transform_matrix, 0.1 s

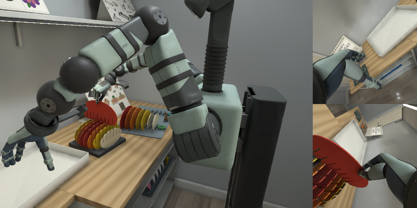R 625 -277 241, 32 -1 -95, 37 92 11, 0, tips 14 34 105, 15 44 106, 5 38 53, -8 36 47. L 440 350 298, 0 0 -100, -100 0 0, 81, tips 13 10 103, 18 -89 104, 3 -89 105, -11 -90 102. Base. Camera 49 712 607, 24 -92 -31, -96 -27 4
right matrix: -0.873 0.368 0.321 0.625 0.384 0.923 -0.014 -0.277 -0.301 0.111 -0.947 0.241; gripper: 0.000; thumb: 0.014 0.034 0.105; index: 0.015 0.044 0.106; middle: 0.005 0.038 0.053; ring: -0.008 0.036 0.047
left matrix: 0.000 -1.000 -0.002 0.440 -1.000 0.000 0.000 0.350 0.000 0.002 -1.000 0.298; gripper: 0.081; thumb: 0.013 0.010 0.103; index: 0.018 -0.089 0.104; middle: 0.003 -0.089 0.105; ring: -0.011 -0.090 0.102
base: 0.000 0.000 0.000

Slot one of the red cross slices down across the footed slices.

right matrix: -0.871 0.368 0.326 0.624 0.384 0.923 -0.014 -0.278 -0.306 0.113 -0.945 0.239; thumb: 0.016 0.043 0.102; index: 0.015 0.035 0.103; middle: 0.005 0.038 0.052; ring: -0.008 0.035 0.047
